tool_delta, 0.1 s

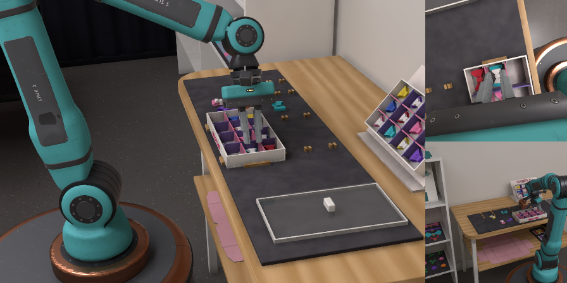R 61 597 1201, 6 93 -37, -98 -1 -19, 16. Camera 658, -2 45 89, 100 5 0

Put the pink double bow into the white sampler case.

R493501464504500490500
